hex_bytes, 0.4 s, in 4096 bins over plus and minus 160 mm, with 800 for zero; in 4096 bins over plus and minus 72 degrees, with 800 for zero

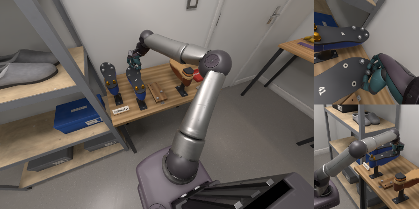R -143 461 646, 2 100 0, -81 2 58, 12, tips 17 28 105, 18 66 107, 6 43 64, -9 40 57, -22 40 52. Base. Camera 627, 0 79 61, 100 0 0

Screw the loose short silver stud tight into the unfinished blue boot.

8058047F57FB7FB5E9F0880181C80C80E7B17FD8007FE8867F77F68748047EA863800800800
